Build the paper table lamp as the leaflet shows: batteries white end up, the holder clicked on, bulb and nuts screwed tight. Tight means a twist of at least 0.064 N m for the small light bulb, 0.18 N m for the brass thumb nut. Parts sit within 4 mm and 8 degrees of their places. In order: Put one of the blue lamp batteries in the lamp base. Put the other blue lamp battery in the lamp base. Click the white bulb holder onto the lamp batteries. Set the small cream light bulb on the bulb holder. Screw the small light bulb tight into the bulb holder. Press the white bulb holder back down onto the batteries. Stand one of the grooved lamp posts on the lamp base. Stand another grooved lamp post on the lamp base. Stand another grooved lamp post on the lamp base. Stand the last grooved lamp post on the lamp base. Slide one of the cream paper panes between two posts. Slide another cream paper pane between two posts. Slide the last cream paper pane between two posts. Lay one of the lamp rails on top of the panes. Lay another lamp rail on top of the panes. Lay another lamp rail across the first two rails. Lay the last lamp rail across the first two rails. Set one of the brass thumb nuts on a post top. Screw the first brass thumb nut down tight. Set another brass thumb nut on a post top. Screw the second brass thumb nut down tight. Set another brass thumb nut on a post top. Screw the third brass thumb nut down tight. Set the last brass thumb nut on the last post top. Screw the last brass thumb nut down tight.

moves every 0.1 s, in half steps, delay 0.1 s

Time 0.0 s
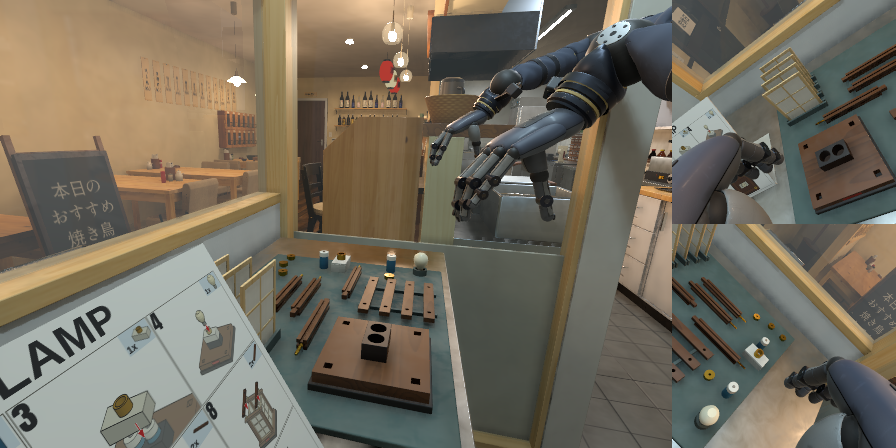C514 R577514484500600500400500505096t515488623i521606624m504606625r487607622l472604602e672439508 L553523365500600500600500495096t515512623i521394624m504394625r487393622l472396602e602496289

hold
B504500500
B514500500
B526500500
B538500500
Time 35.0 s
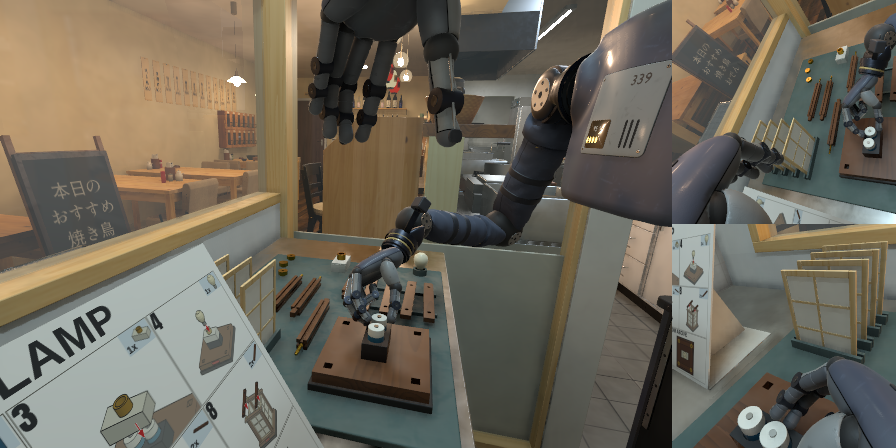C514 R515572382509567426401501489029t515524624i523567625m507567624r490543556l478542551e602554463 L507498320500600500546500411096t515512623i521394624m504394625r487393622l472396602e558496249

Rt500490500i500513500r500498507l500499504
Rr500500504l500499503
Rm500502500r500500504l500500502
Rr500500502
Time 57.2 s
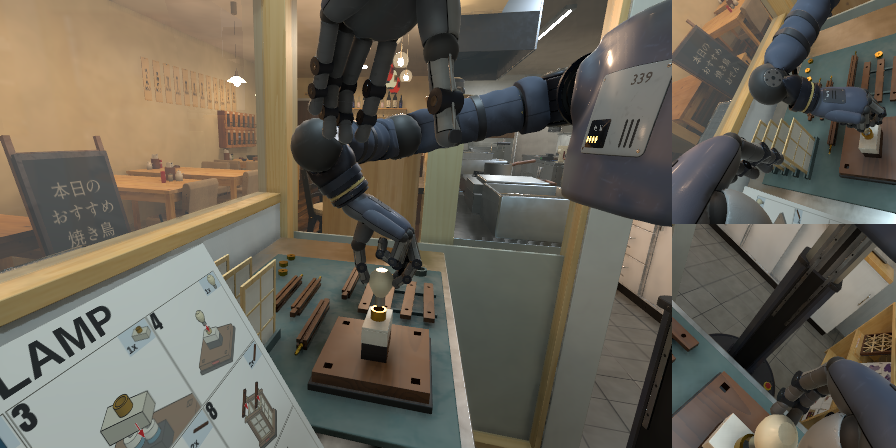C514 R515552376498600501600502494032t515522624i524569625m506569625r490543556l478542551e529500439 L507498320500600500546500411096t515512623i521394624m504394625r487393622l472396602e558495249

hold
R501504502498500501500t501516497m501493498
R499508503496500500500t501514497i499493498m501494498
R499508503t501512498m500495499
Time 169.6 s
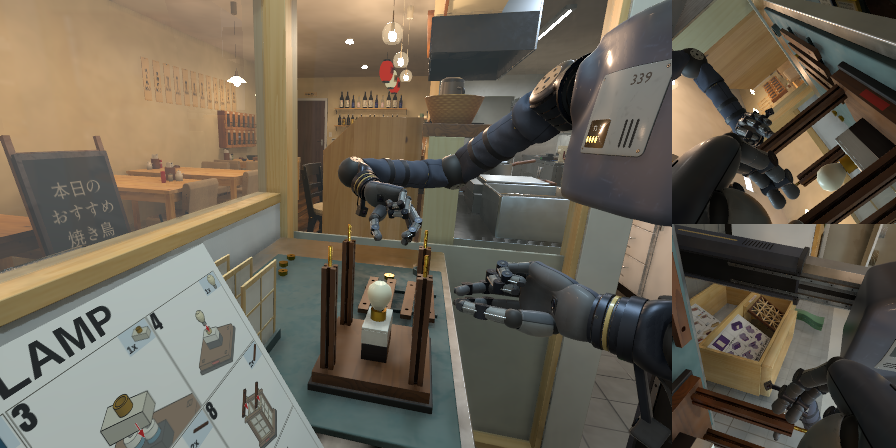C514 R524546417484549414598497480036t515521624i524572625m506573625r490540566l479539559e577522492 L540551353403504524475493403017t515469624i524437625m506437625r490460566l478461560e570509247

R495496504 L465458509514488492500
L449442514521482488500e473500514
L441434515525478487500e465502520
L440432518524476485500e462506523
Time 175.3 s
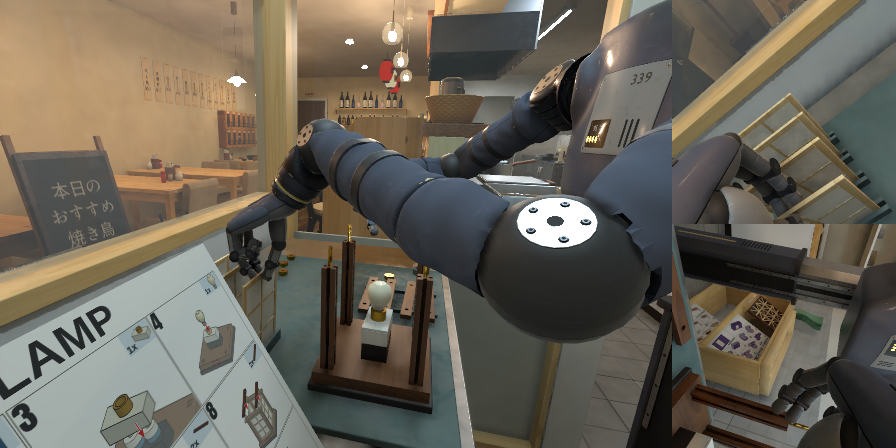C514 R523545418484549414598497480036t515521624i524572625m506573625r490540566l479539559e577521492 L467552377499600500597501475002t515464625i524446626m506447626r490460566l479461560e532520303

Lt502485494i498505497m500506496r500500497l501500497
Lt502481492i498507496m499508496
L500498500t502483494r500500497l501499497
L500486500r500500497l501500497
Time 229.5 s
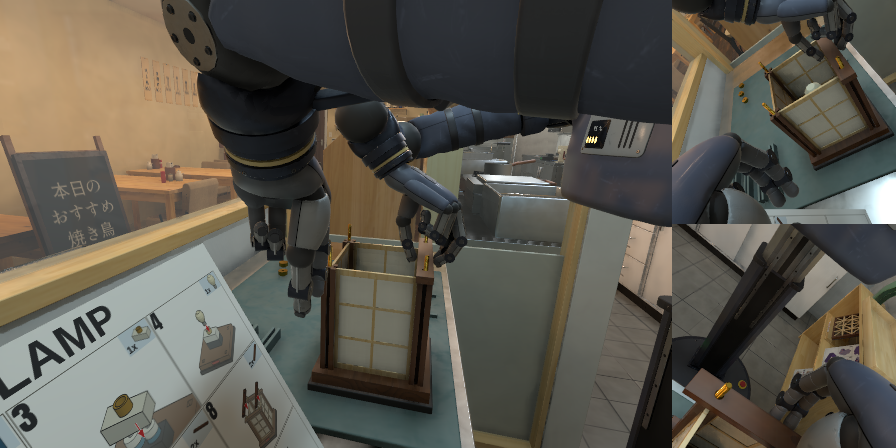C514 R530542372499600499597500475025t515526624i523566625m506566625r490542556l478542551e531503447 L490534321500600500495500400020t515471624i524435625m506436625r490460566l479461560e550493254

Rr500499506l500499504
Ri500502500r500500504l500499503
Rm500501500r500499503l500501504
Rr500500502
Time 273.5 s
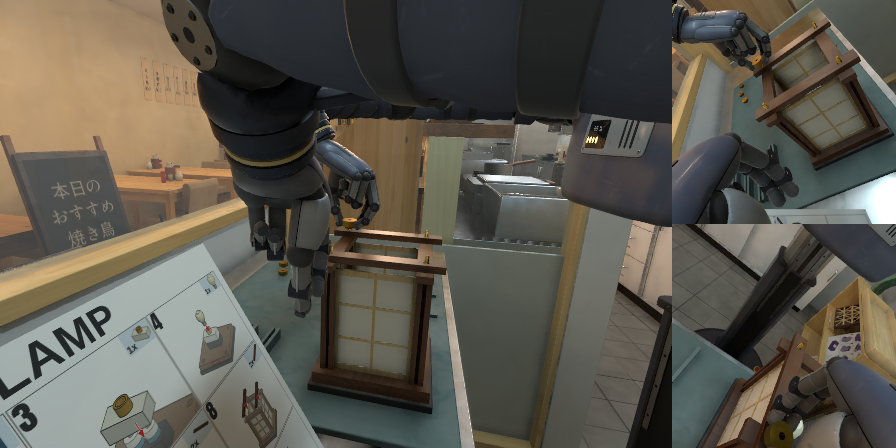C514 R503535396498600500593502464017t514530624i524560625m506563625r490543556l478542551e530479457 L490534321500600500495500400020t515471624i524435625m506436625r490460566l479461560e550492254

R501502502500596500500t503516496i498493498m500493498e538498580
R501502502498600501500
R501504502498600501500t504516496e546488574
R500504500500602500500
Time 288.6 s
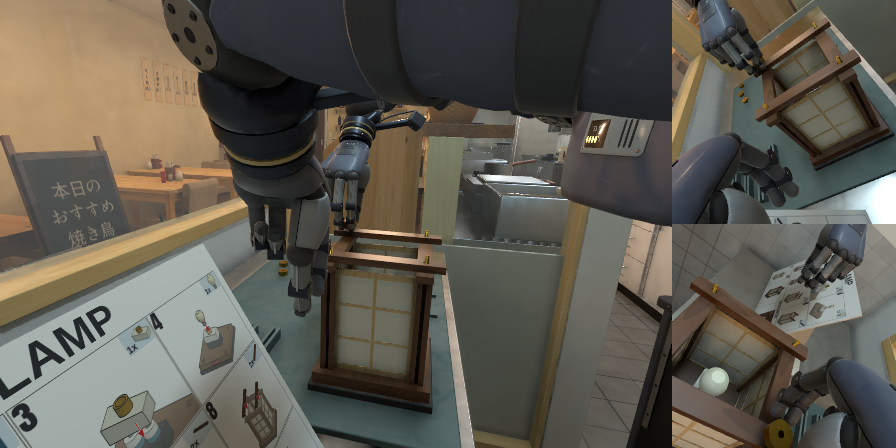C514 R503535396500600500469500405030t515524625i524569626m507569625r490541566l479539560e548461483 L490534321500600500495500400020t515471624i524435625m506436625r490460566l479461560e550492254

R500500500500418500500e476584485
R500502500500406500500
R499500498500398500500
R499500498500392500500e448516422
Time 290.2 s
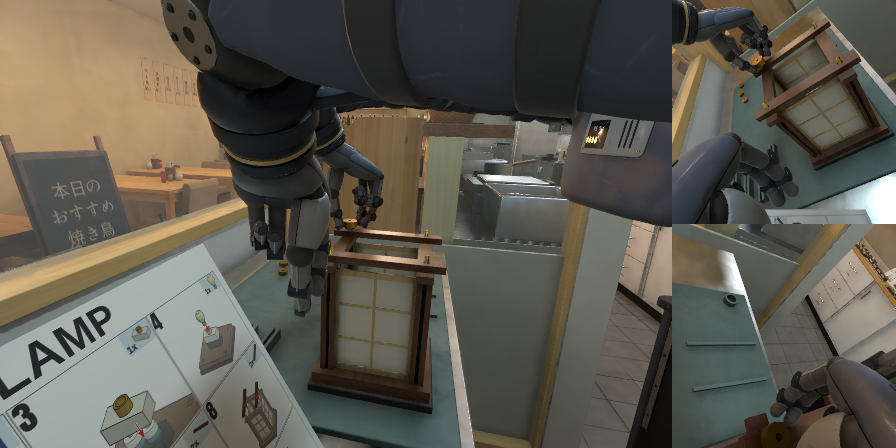C514 R503535396500600499585500552030t515524625i524569626m507569625r490541566l479539560e527473442 L490534321500600500495500400020t515471624i524435625m506436625r490460566l479461560e550492254

Rt500506500i500493500m500495500
hold
Rt500506500i500493500m500495500
Rt500501500m500495500
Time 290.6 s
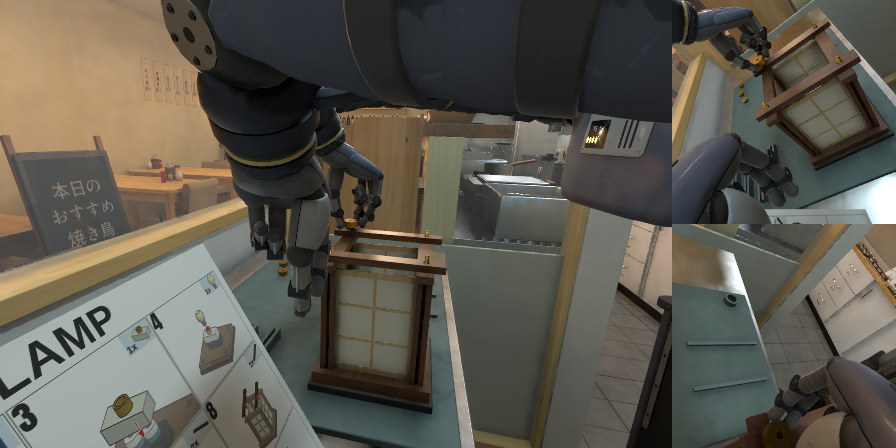C514 R503535396500600499586500552021t515528625i524564626m507565625r490541566l479539560e527473442 L490534321500600500495500400020t515471624i524435625m506436625r490460566l479461560e550492254

Ri499498499m500495500
Rt500501499m500497500
Rt501510498i499494499m500499499r500500499
Rt501515496i499492498m500497498r500500497l500500498
hold
Rm499496498r500500497l501500497
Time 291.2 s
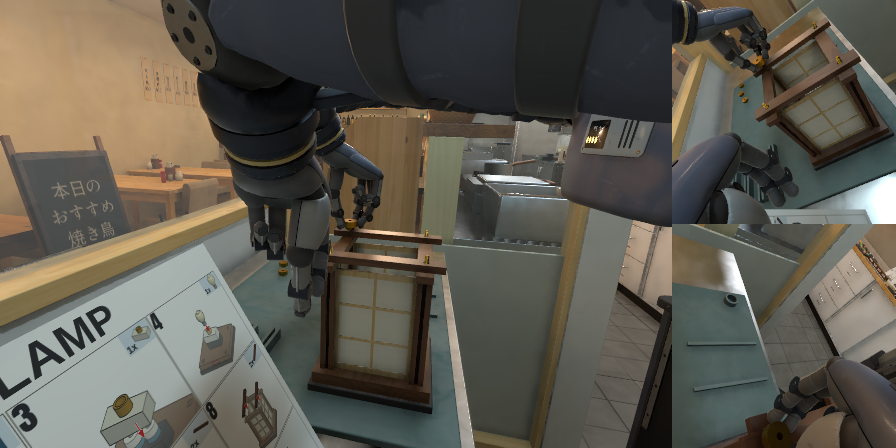C514 R503535396500600500586500552019t515529625i524562626m507562625r490541565l479539559e527473442 L490534321500600500495500400020t515471624i524435625m506436625r490460566l479461560e550492254

R500500500500506500500i499492498m499495498r500500497
R500500500500522500500l501501498
R500500500500540500500t502513497r500500497l500500498e501502513
R500500500500558500500l500500498
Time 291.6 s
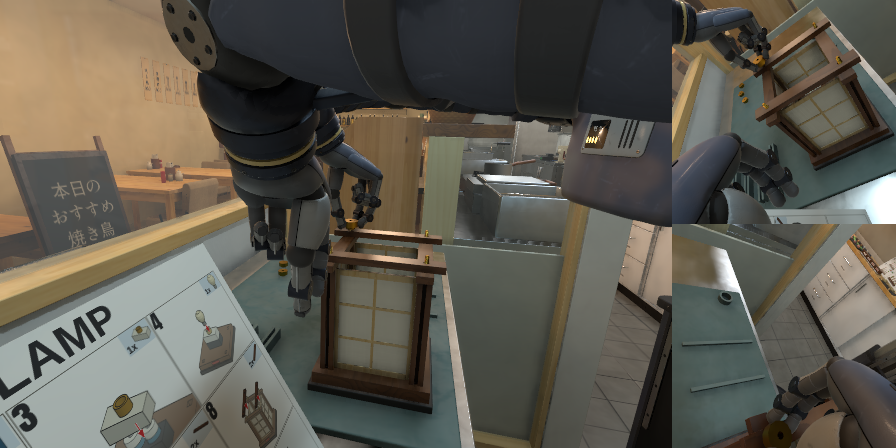C514 R503535396500600500589500545018t514530624i525562626m506562625r490540561l479539556e527474443 L490534321500600500495500400020t515471624i524435625m506436625r490460566l479461560e550492254

R500500500500574500500t503514496i498492497r500501497l500500498
R503500501500588500500i498491497m500495498r500501497l500501498e514506557
R501500502498596501500t504515496m500494498l500501498
R500500500498600501500t504516495i498490497m500494497r499501498l500501498e526502578
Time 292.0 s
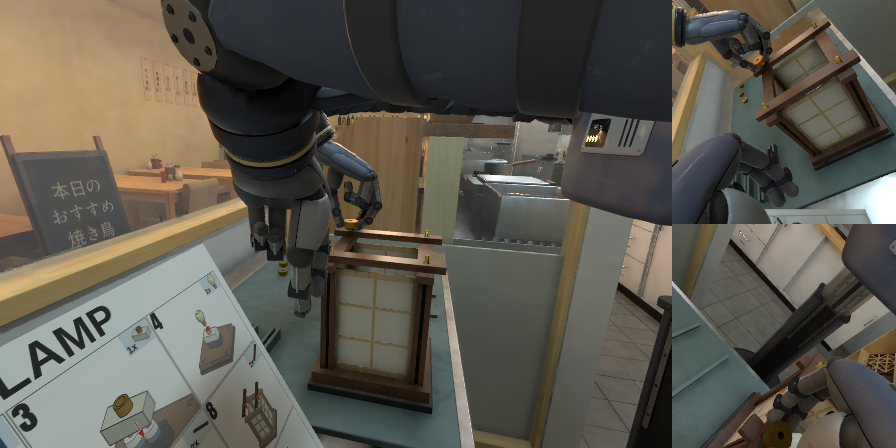C514 R503535396500600500600500492017t513530624i525561626m506562625r490541558l479540553e528475451 L490534321500600500495500400020t515471624i524435625m506436625r490460566l479461560e550492254

R500500500500600500500
R500500500500600500500r500501499l500501499e538494581
R500500500498600501500m500494498r500502499
R501500502498600501500e549474575
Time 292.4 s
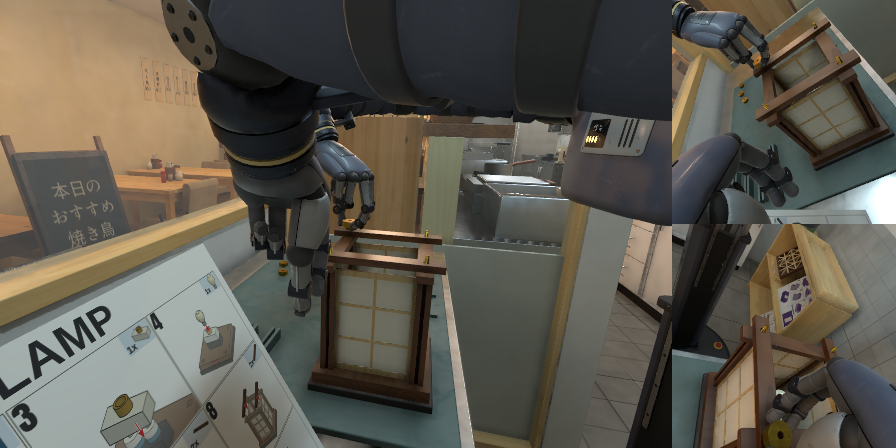C514 R503535396500600501566501425017t514530624i525561626m506562625r490542556l478541551e535475468 L490533321500600500495500400020t515471624i524435625m506436625r490460566l479461560e550492254

R501500502498596501500
R500500500499592503500
R502500499499584503500e532448527
R502498499498568501500e520436506
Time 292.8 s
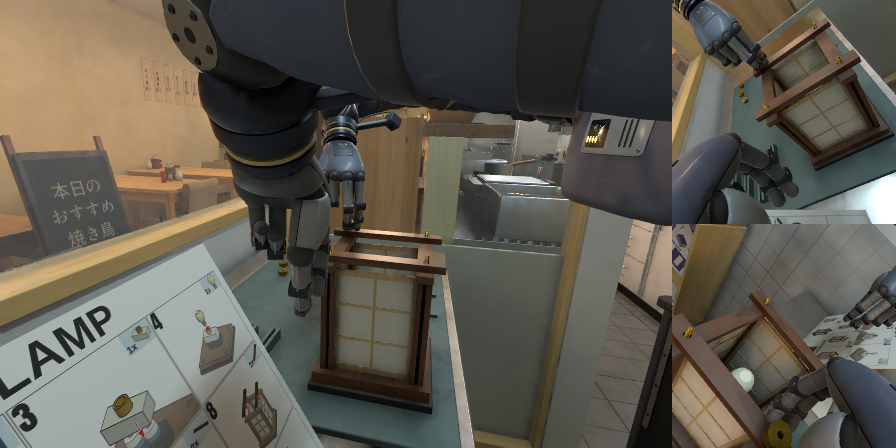C514 R503535396500600501499501400017t514530624i525561626m506562625r490543556l478542551e545468482 L490534321500600500495500400020t515471624i524435625m506436625r490460566l479461560e550492254

R500500500500554500500
R500500500501548502500e507426477
R501500502501548502500e505438476
R503500501502548499500e501474488
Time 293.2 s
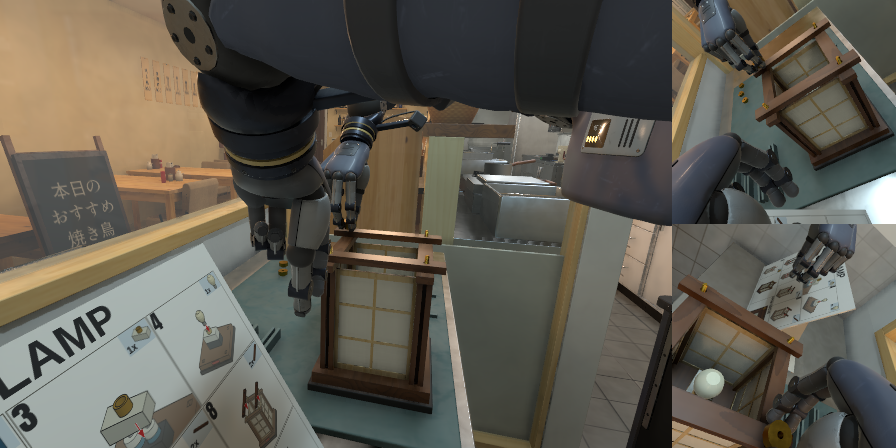C514 R503535396500600500455500411017t514530624i525561626m506562625r490543556l478542551e548454481 L490534321500600500495500400020t515471624i524435625m506436625r490460566l479461560e550492254

R502500499501548497500e498514505
R500500500500550500500t505516496e495540513
R498500501500554500500e490554513
R498500501500570500500e479558496
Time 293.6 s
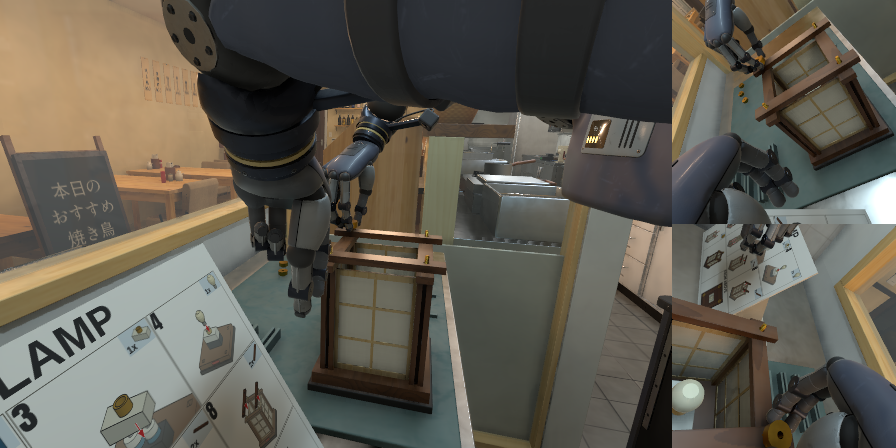C514 R503535396500600501426501433017t514530624i525561626m506562625r490543556l478542551e548455481 L490534321500600500495500400020t515471624i524435625m506436625r490460566l479461560e550492254

R500500500500590500500
R499500498500598500500t503516495i497489496
R499500498501600502500
R500500500502602499500e449502415
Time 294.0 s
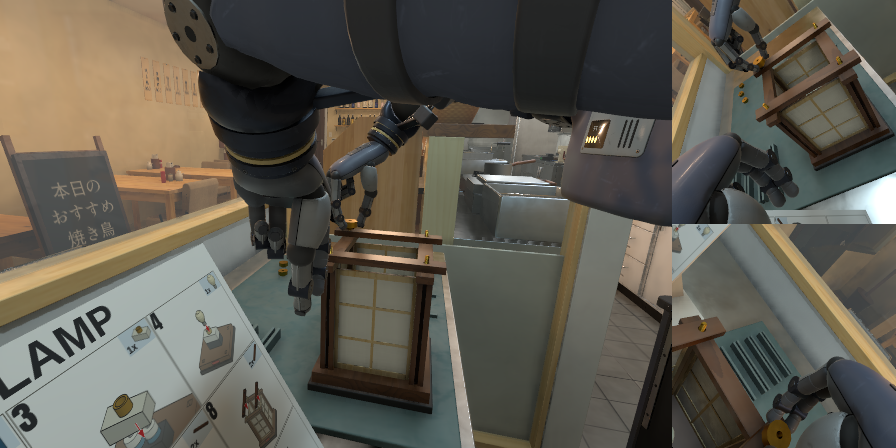C514 R503535396501600499401500489017t516530625i525562626m506562625r490543556l478542551e541463476 L490533321500600500495500400020t515471624i524435625m506436625r490460566l479461560e550492254

R502500499502600499500e455490408
R502500499502600499500e462494410
R502500499502598499500e470498419
R502500499501584497500e482482429
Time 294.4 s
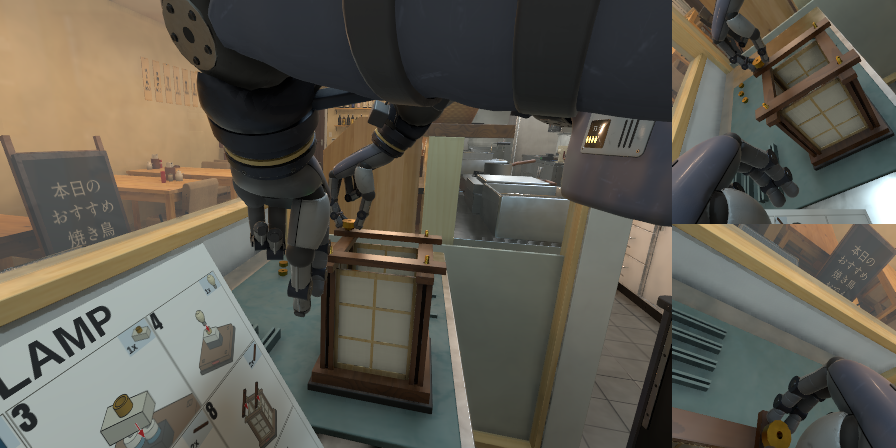C514 R502535396499600499421500561017t516530625i525562626m506561625r490543556l478542551e532463457 L490534321500600500495500400020t515471624i524435625m506436625r490460566l479461560e550492254

R502500499501564497500t502516495m500495498e492468442
R503500501502536499500
hold
hold
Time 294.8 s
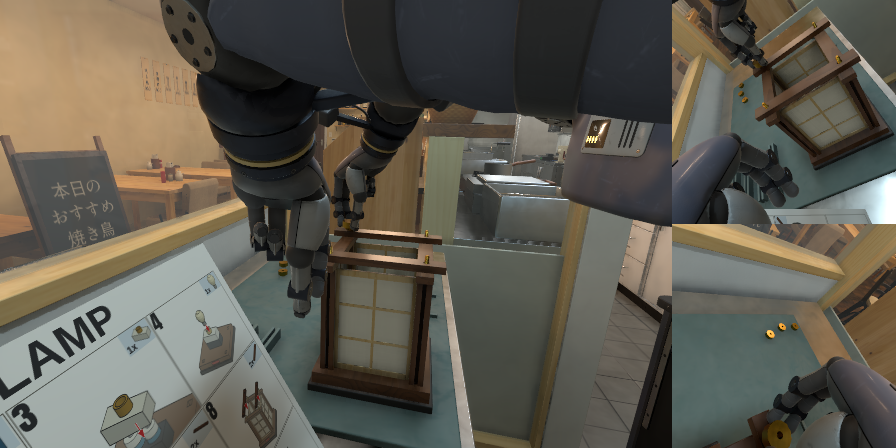C514 R503535396500600500459500591017t515530625i525561626m506561625r490543556l478542551e529459446 L490534321500600500495500400020t515471624i524435625m506436625r490460566l479461560e550492254

hold
R500500500
Rt501513496i498491497m500496498
Rt501505499i499497499m500498499
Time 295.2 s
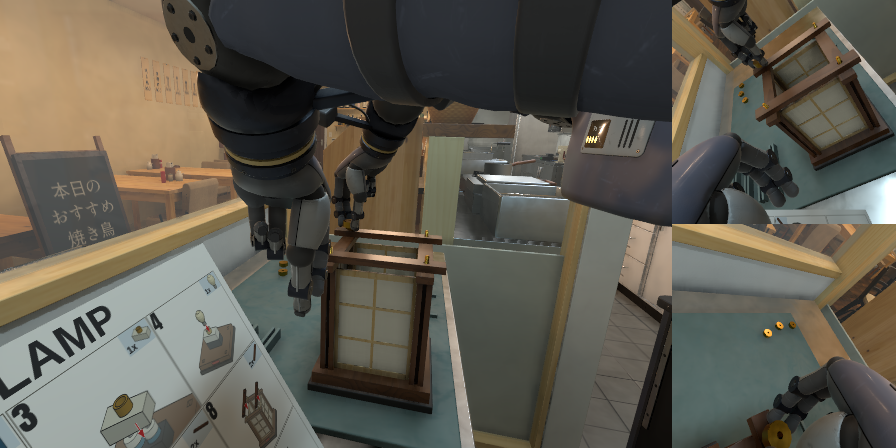C514 R503535396500600500459500591017t515530625i525561626m506561625r490543556l478542551e529459446 L490534321500600500495500400020t515471624i524435625m506436625r490460566l479461560e550492254

Rt500499500i500501500m500501500
Rt500498500i500502500m500502500
Rt500497500i500503500m500503500
Rt500496500i500504500m500504500
Rt500496500i500507500m500505501r500499502l500499501
Rt500498500i499505500r500498506l501498505
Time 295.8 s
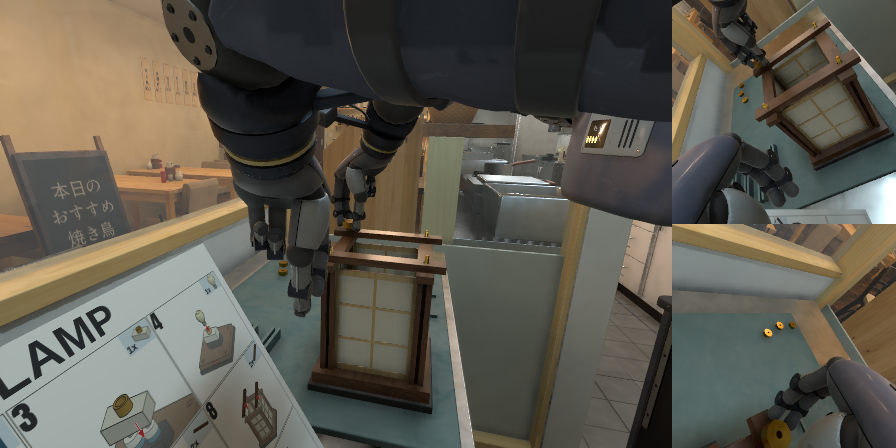C514 R503535396500600500459500591026t515525625i525566626m506566625r490543556l478542551e529460445 L490534321500600500495500400020t515471624i524435625m506436625r490460566l479461560e550492254

Ri499502500m500503500r500498504l500499504
Rt500501500r500498506l500499503
Rr500499505l501498503
R500500500500486500500r500499505
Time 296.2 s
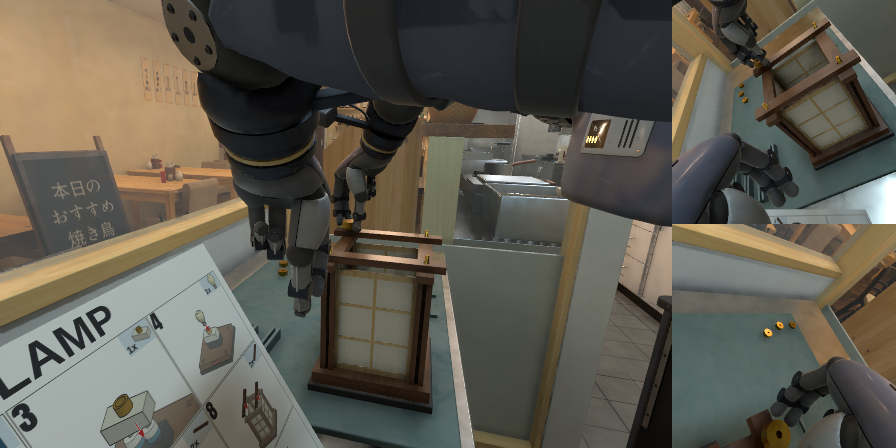C514 R503535396500600500459500591031t515524625i524570626m506569625r490540562l478540555e529460446 L490534321500600500495500400020t515471624i524435625m506436625r490460566l479461560e550492254

R500500500500468500500i500500499r500500502l501499502e507486515
R501498502500440500500r500500501l500500501
R501498502500412500500l500501501
R501500502500398500500e531482578
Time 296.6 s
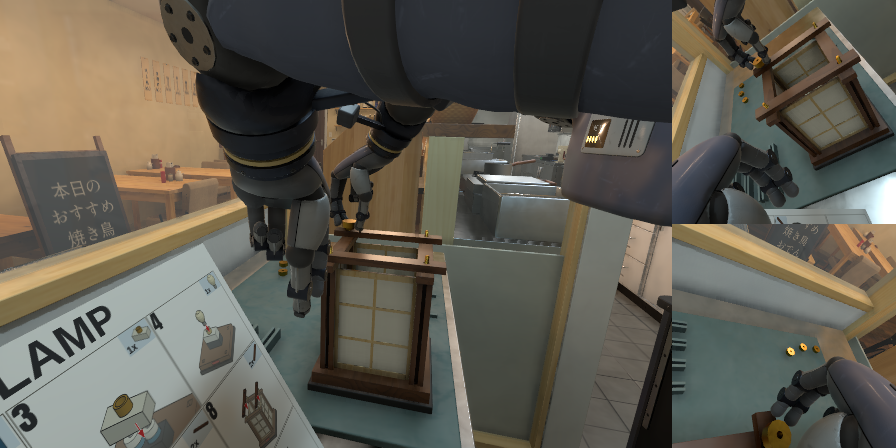C514 R503535396500600500430500572030t515524625i524569625m506570625r490540566l479538558e531457449 L490534321500600500495500400020t515471624i524435625m506436625r490460566l479461560e550492254

R501500502498396501500l500501501
R500498500498396501500e545494592
R500498500500396500500
R502498499500400500500e549498575
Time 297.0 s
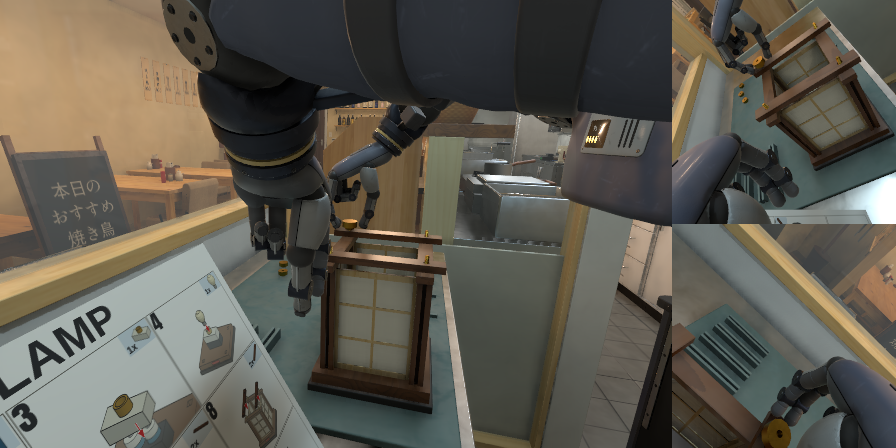C514 R503535396500600501400500500030t515524625i524570625m506570625r490540566l479539559e539455467 L490534321500600500495500400020t515471624i524435625m506436625r490460566l479461560e550492254

R502500499497406499500
R498500501497420499500e532478532
R498498501498438501500
R498498501498448501500
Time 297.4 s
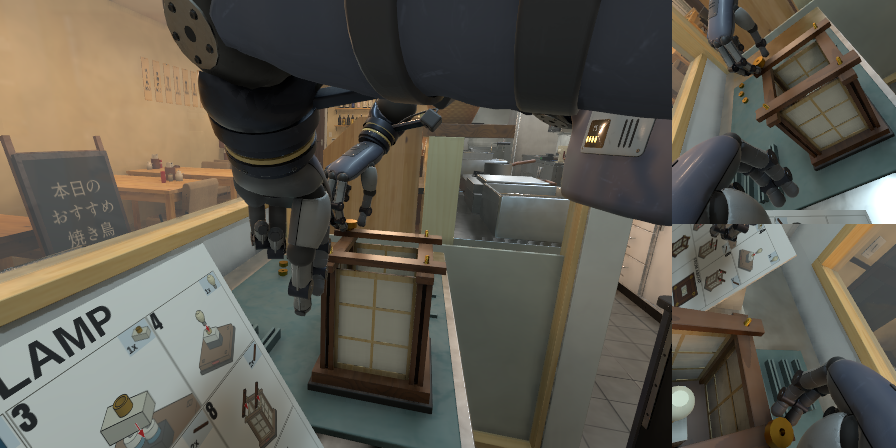C514 R503535396500600501421501438030t515524625i524570625m506570625r490540566l479539559e547453479 L490533321500600500495500400020t515471624i524435625m506436625r490460566l479461560e550492254

R498500501499452498500
R498498501500452500500e501514508
R497500499498450501500e499558527
R498500501500448500500e496584530
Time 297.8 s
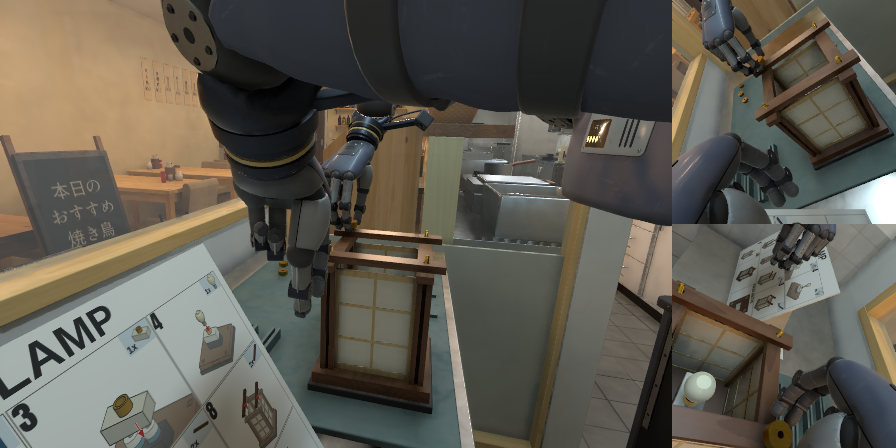C514 R503535396500600501449501414030t515524625i524570625m506570625r490540566l479539559e549451480 L490534321500600500495500400020t515471624i524435625m506436625r490460566l479461560e550492254

R501500502500448500500e495586522
R501500502500440500500e488590508
R500500500500424500500
R500502500500410500500
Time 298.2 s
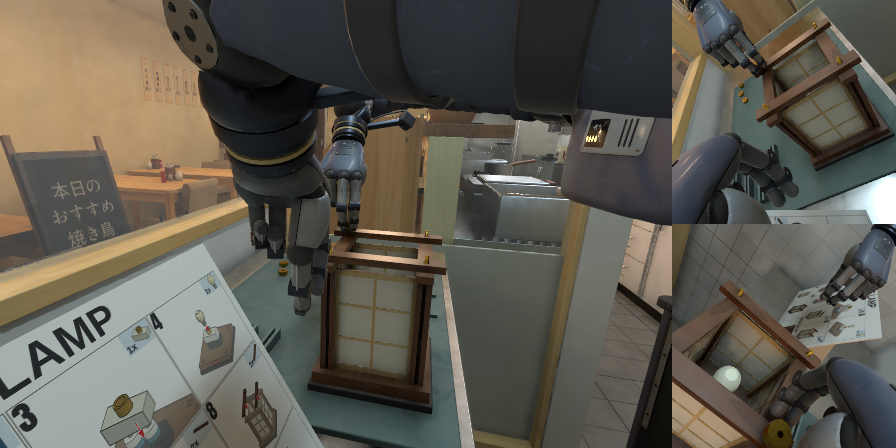C514 R503535396500600501491501400030t515524625i524570625m506570625r490540566l479539559e547470484 L490533321500600500495500400020t515471624i524435625m506436625r490460566l479461560e550492254

R499500498498400501500
R499500498500396500500
R499500498500394500500e450512417
R501500497501394502500
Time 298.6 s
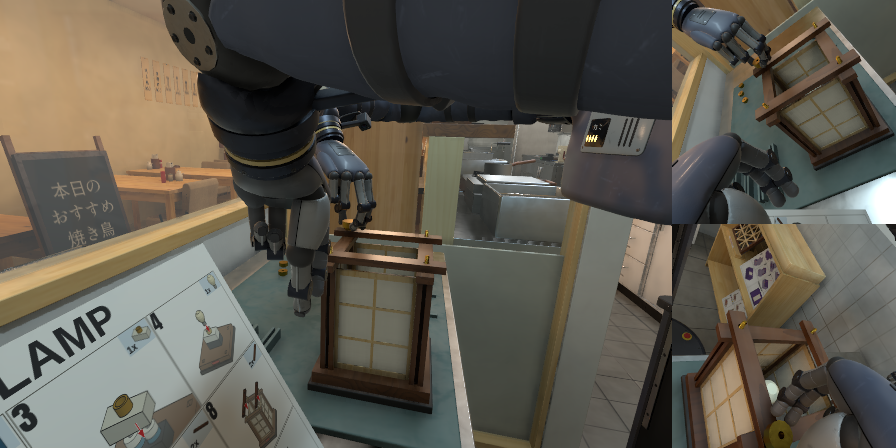C514 R503535396500600499562500422030t515524625i524570625m506570625r490540566l479539559e538480473 L490534321500600500495500400020t515471624i524435625m506436625r490460566l479461560e550492254

R502500499503396501500e458486411
R500500500503396501500
R498500501503394503500e473476416
R500502500503398503500e483460429
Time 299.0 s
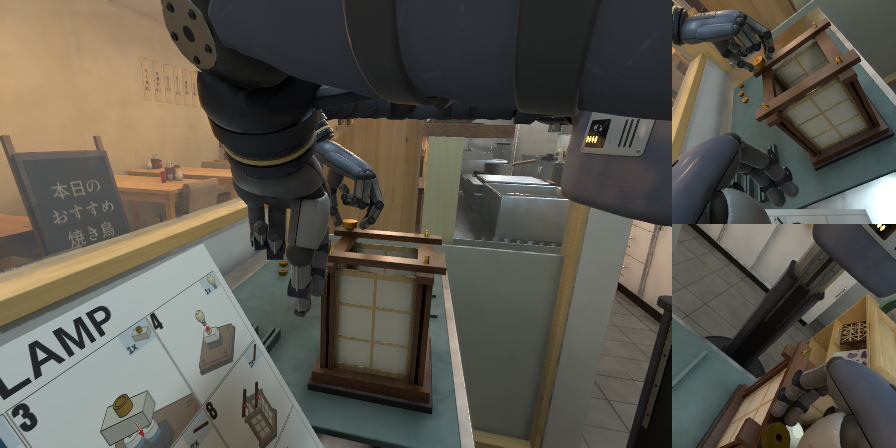C514 R503535396501600498600499490030t515524625i524570625m506570625r490540566l479539559e529479455 L490534321500600500495500400020t515471624i524435625m506436625r490460566l479461560e550492254

R498498501503414503500
R498498501503436501500
R501500502503466501500
R499500503501488502500
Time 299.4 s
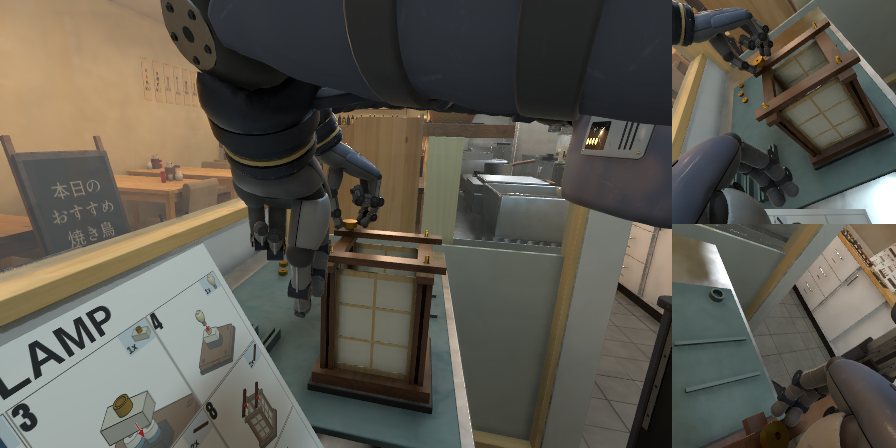C514 R503535396501600499589500546030t515524625i524570625m506570625r490540566l479539559e527474443 L490534321500600500495500400020t515471624i524435625m506436625r490460566l479461560e550493254

hold
R500500500
Rt500506500i500496500m500495500
hold
Rt500506500i500496500m500495500
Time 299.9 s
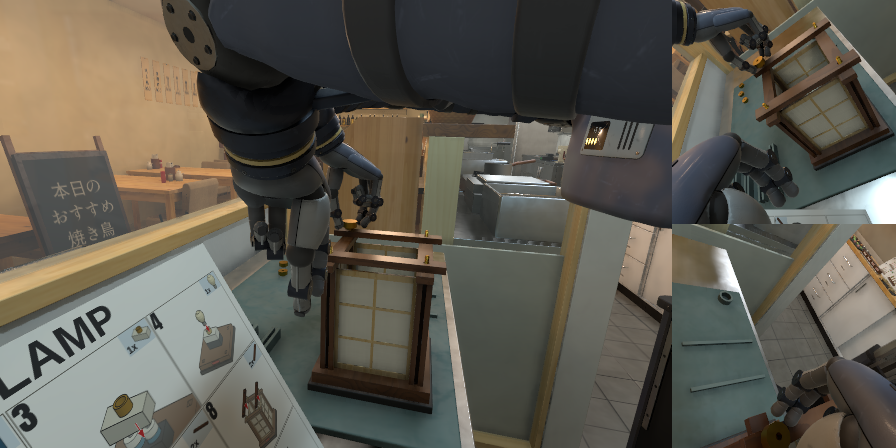C514 R503535396500600500588500548028t515526625i524569625m506569625r490540566l479539559e527474442 L490534321500600500495500400020t515471624i524435625m506436625r490460566l479461560e550493254

Rt500501499i500496500m500495500
Ri500496500m500495500
Rt500503499i500501500m500500499
Rt501511498i499500500m500499499r500500499l500500499
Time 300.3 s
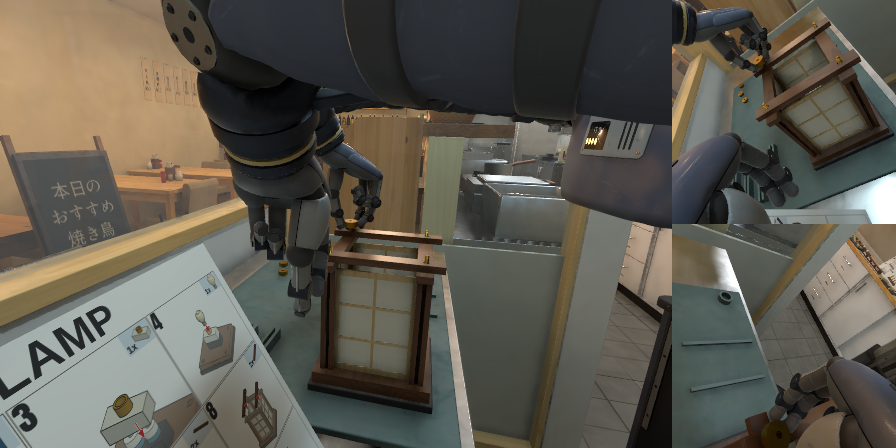C514 R503535396500600500588500548020t515528624i524564625m506562626r490540566l479539559e527474442 L490534321500600500495500400020t515471624i524435625m506436625r490460566l479461560e550493254

Rt502516496i499497499m500497498r500500497l501500497
R500500500500504500500t501516496i499493498m500494498
R500500500500518500500t501514496m500493497r500500497l501501497e499498503
R501500502500534500500t501513496r500500497
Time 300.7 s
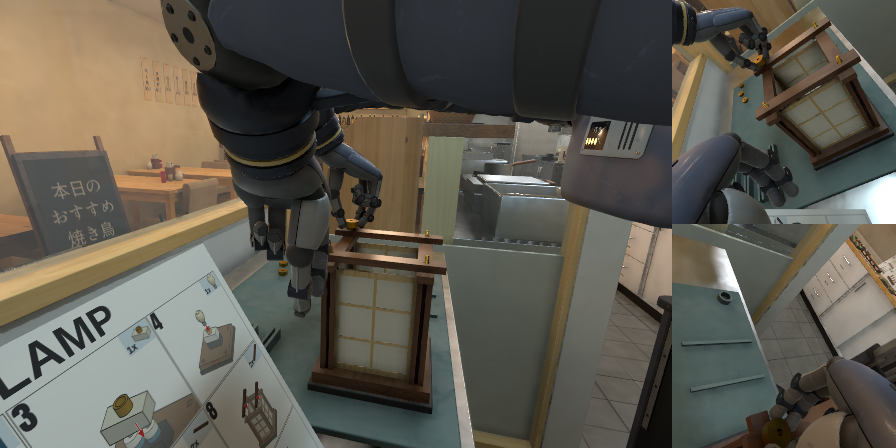C514 R503535396500600500588500547018t515532624i524566625m506564625r490540563l479539557e527474442 L490534321500600500495500400020t515471624i524435625m506436625r490460566l479461560e550493254

R501500502500552500500t502513496l500500498
R502500499500568500500r500500497l500500498e507508534
R500500500500584500500
R501498502498596501500t503513496r500501497l500501498e521502572
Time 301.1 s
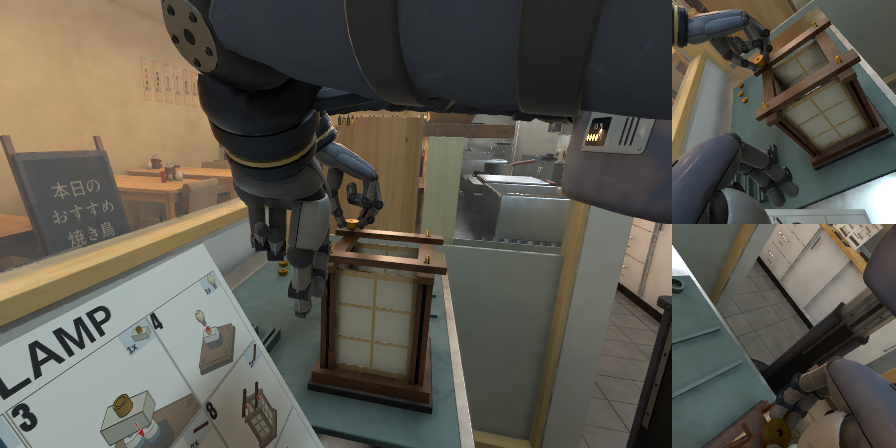C514 R503535396500600500599500511018t514532624i524565625m506563625r490540560l479540554e528475447 L490534321500600500495500400020t515471624i524435625m506436625r490460566l479461560e550492254

R501500502498600501500
R501500502500600500500e536498585
R500498500498600501500r500501499l500501498
R500498500498602501500e545484581
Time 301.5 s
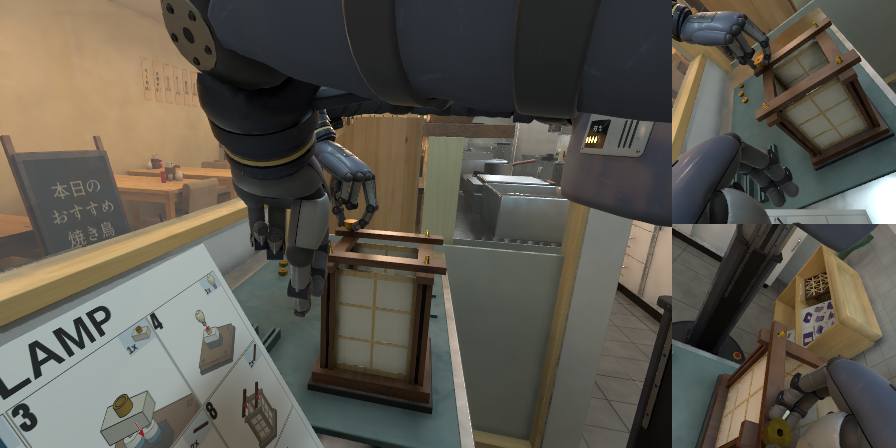C514 R503535396500600501580501440018t514532624i524565625m506563625r490541558l479541552e533475464 L490534321500600500495500400020t515471624i524435625m506436625r490460566l479461560e550492254

R502500499498602501500
R502500499498598501500r499501499e549472566
R502498499498590501500
R500500500498584501500e531444526
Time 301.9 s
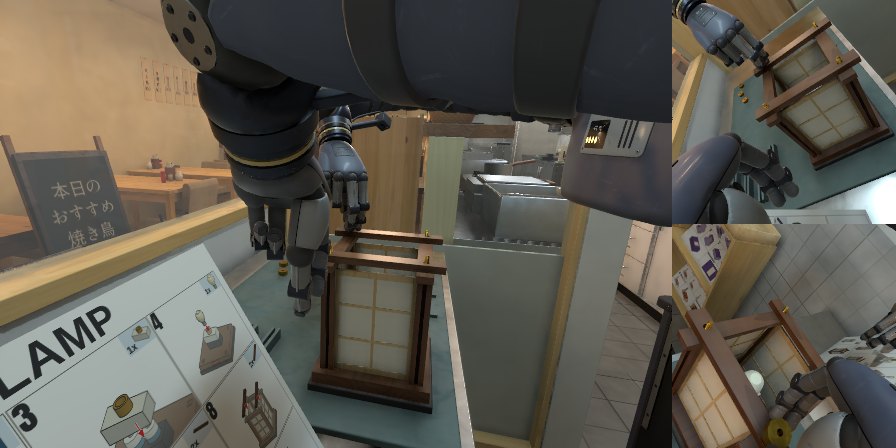C514 R503535396500600501516501401018t514532624i524565625m506563625r490542557l478542551e543471479 L490534321500600500495500400020t515471624i524435625m506436625r490460566l479461560e550492254

R499500498498572501500e521426504
R502498499501558502500
R502498499500548500500
R500500500500546500500e503444477
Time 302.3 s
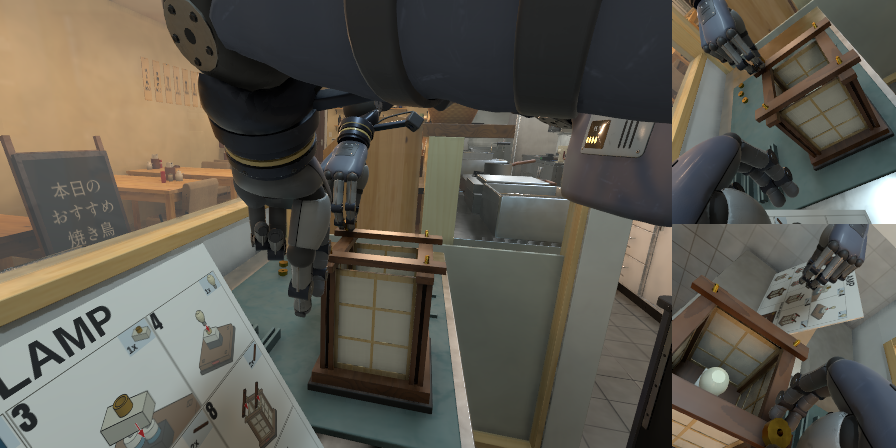C514 R503535396500600501462500408018t514532624i524565625m506563625r490542556l478542551e548456481 L490534321500600500495500400020t515471624i524435625m506436625r490460566l479461560e550493254

R501500502500548500500e501474487
R502500499500552500500e497512503
R500500500500556500500
R498500501500558500500
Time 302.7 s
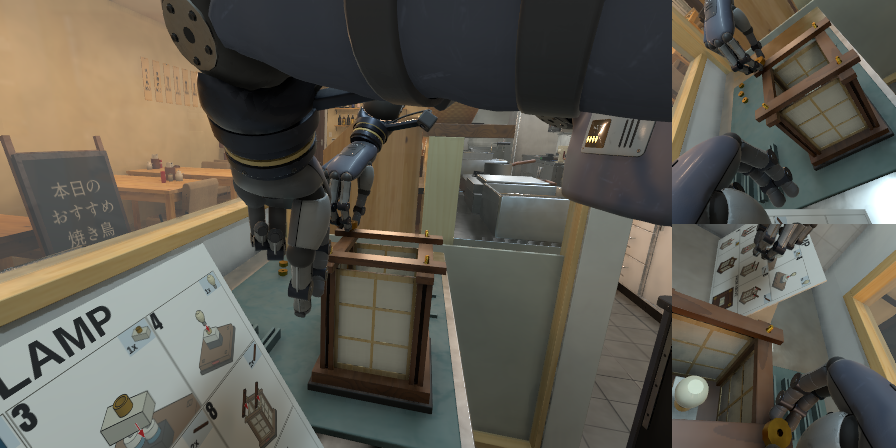C514 R503535396500600501431500427018t514532624i524565625m506563625r490542556l478542551e548451479 L490534321500600500495500400020t515471624i524435625m506436625r490460566l479461560e550492254

R498500501500568500500
R499500498500584500500e467508460
R499500498500596500500
R499500498500600500500t504513496i499493498r500501499e452500423
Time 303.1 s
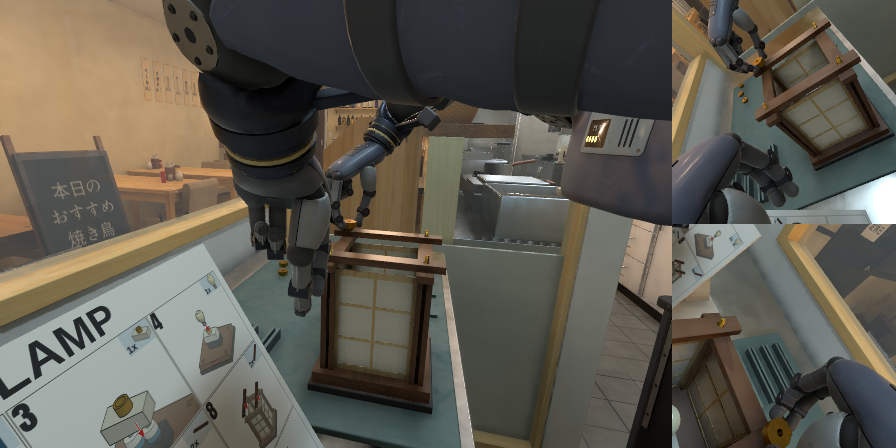C514 R503535396500600500404500472018t514532624i524565625m506563625r490542556l478542551e544455476 L490534321500600500495500400020t515471624i524435625m506436625r490460566l479461560e550492254

R500500500502602499500
R500500500502602499500e457502409
R500500500502602499500
R502500499502602499500
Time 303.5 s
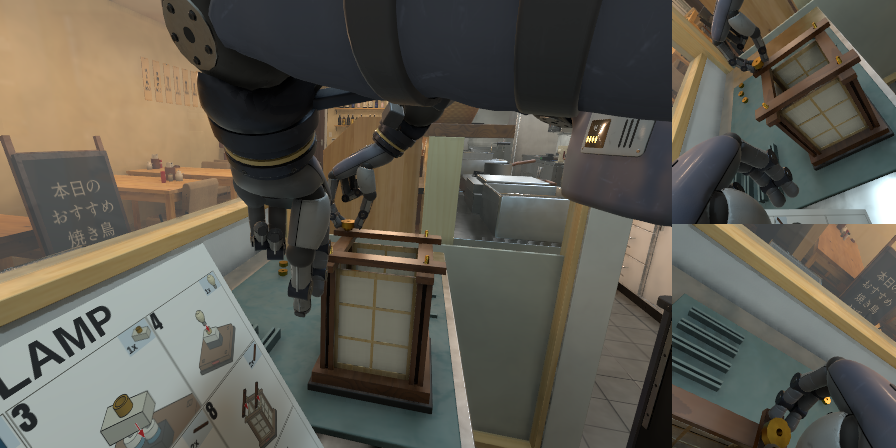C514 R502535396500600499412500547018t516531624i524565625m506563625r490543556l478542550e534455458 L490534321500600500495500400020t515471624i524435625m506436625r490460566l479461560e550492254

R503500501501588497500e479518439
R503500501501570497500
R503500501502544499500
R502500499500518500500
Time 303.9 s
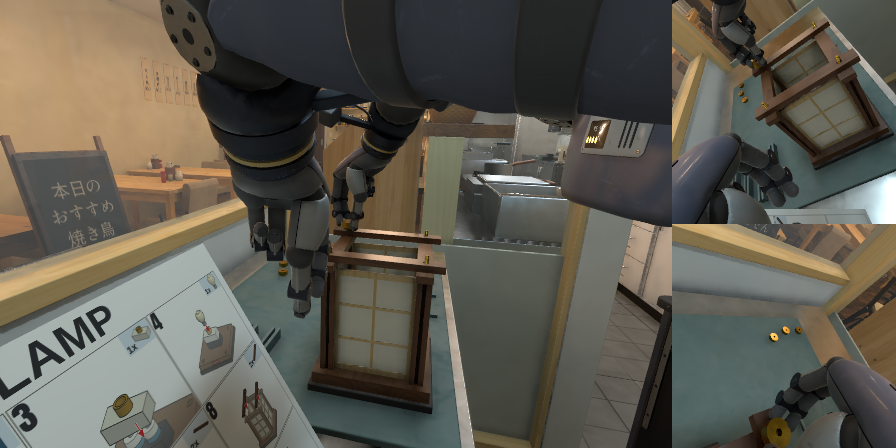C514 R503535396500600500459500591018t516531624i524565625m506563625r490543556l478542550e529459446 L490534321500600500495500400020t515471624i524435625m506436625r490460566l479461560e550492254

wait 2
Rt501509498i499495499m500496499
Rt500503500i500498500m500499500
Rt500499500i500501500m500501500
Rt500498500i500502500m500502500
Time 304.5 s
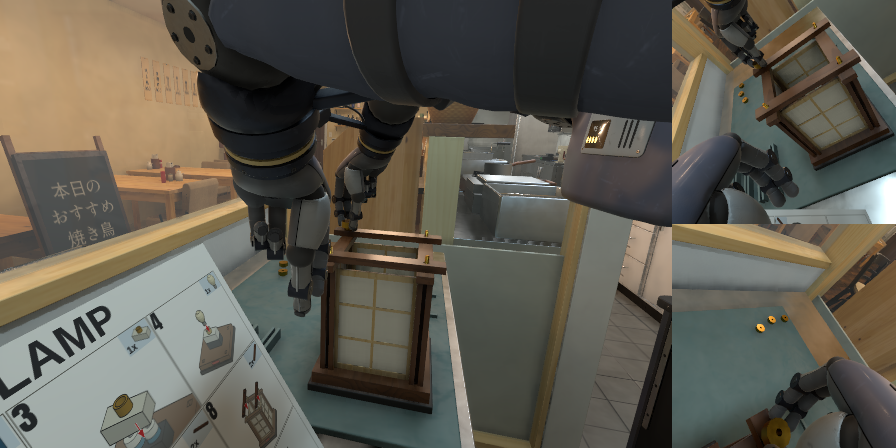C514 R503535396500600500466500594019t516530625i524565625m506563625r490543556l478542550e529460444 L490534321500600500495500400020t515471624i524435625m506436625r490460566l479461560e550492254

Rt500497500i500504500m500503500
Rt500497500i500504500m500504500
Ri500501500
Rt500497500r500498504l500499504
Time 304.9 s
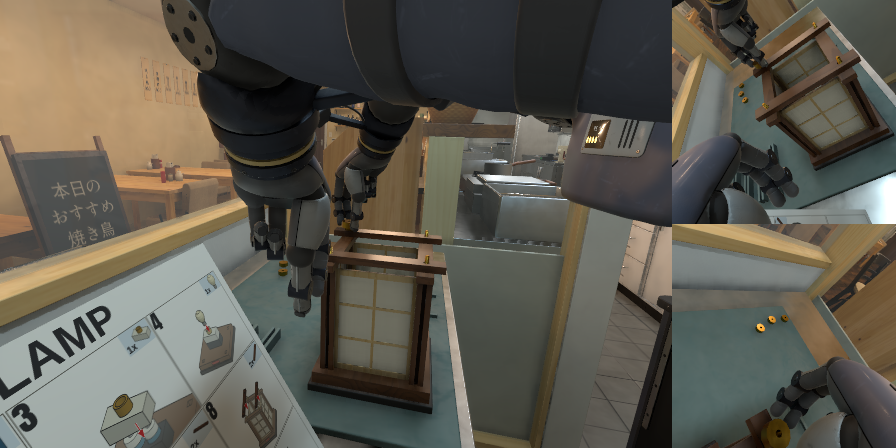C514 R503535396500600500466500594026t515527625i524570625m506567625r490543556l478542550e529460444 L490534321500600500495500400020t515471624i524435625m506436625r490460566l479461560e550492254

Rm500501500r500499504l500499503
Rm500501500r500498507l501498506
R500500500500496500500l500500503
R500500500500484500500i500501500r500500504l500500503
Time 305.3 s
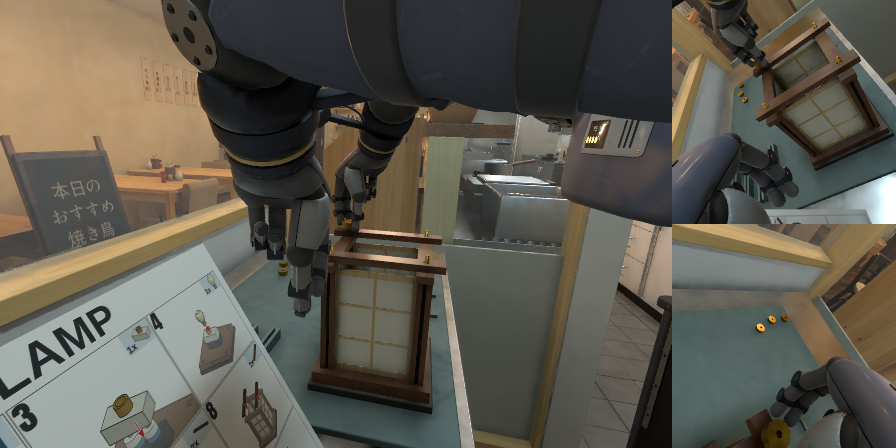C514 R503535396500600500466500594029t515525625i524569625m507569625r490541562l478540556e529460444 L490534321500600500495500400020t515471624i524435625m506436625r490460566l479461560e550492254

R501498502500464500500r500500502l500500502
R499498503500432500500r500500502e514480542
R501500502500404500500
R501500502500394500500r500500501l501500501e531478574
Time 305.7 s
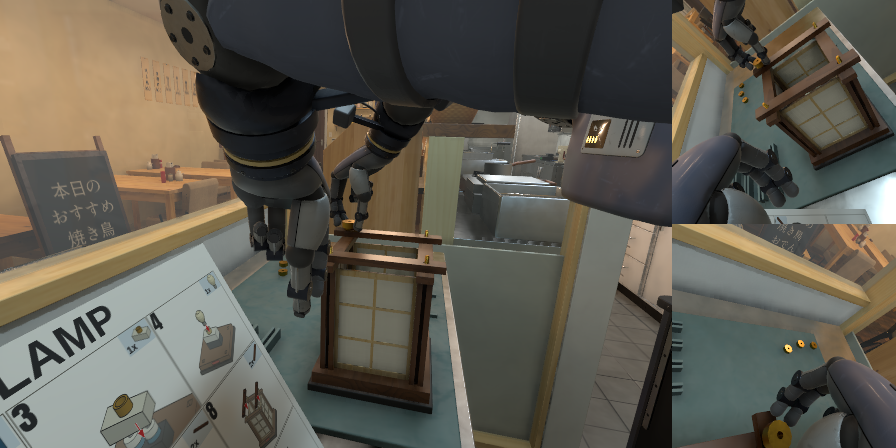C514 R502535396500600500432500574029t515525625i524570625m506569625r490540565l478540558e531458449 L490534321500600500495500400020t515471624i524435625m506436625r490460566l479461560e550492254

R501500502500394500500r500500501
R500498500498392501500e545494592
R502498499498394501500l500499501
R503498501500400500500
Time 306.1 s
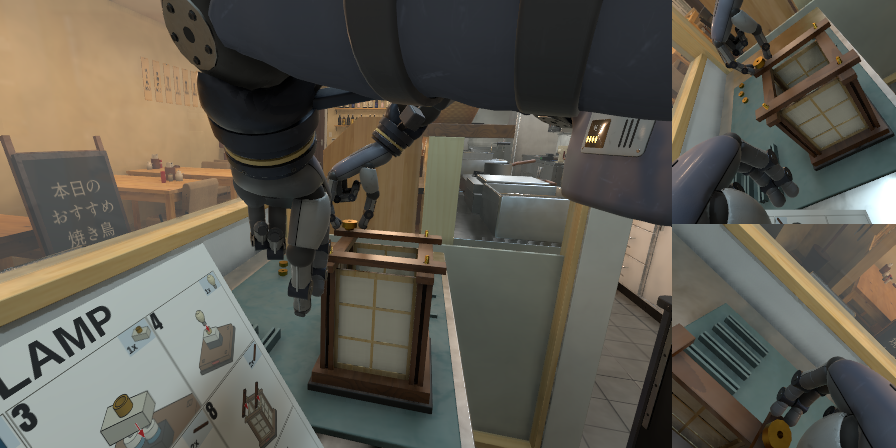C514 R503535396500600501400500500030t515525625i524570625m506569625r490540566l479540559e538455467 L490534321500600500495500400020t515471624i524435625m506436625r490460566l479461560e550492254

R501500502499404498500e544496559
R498500501497420499500e533482534
R497498499498440501500e520472511
R498498501498450501500
